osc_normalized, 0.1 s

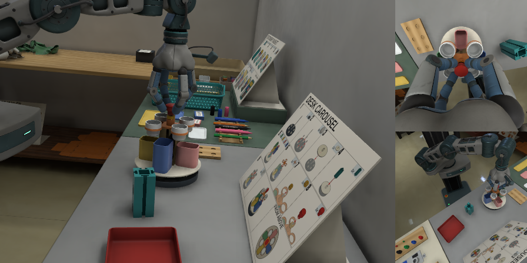R 511 230 198, 0 0 -100, -70 -72 0, 30, tips 0 -24 158, 24 0 158, 0 24 159, -24 0 159. Camera 808 -699 470, -22 92 -33, 96 26 8

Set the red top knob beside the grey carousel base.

[0.000, 0.000, 0.000, 0.001, -0.002, 0.157, 0.85, 0.000, 0.036, -0.018, -0.055, 0.000, -0.029, 0.000, -0.056, -0.031, 0.055, 0.000, -0.030]
